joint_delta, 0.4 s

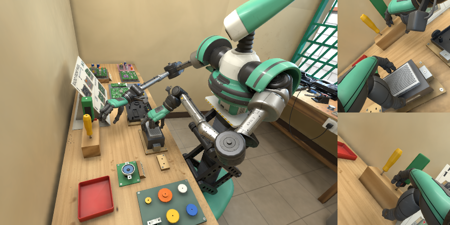R joints 42 44 -54 92 29 -15 27, 624 -119 88, 49 29 -82, 71 41 57, 66, tips 15 6 125, 24 87 126, 6 87 125, -10 40 66, -21 39 59. L joints 60 26 -80 118 21 -93 81, 420 -18 89, 1 -1 -100, -100 1 -1, 73, tips 15 -3 125, 24 -90 126, 6 -91 125, -10 -40 66, -22 -39 59. Torso joints 266. Base. Camera 634 612 630, -34 -76 -55, -93 34 12

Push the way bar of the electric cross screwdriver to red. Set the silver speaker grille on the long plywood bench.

R542489466459531516487500t500500500i500500500m500499500r500500500l501500501 L500500500499500500500489t500494500i500506500m500507500r500500500l500500500 B500500500
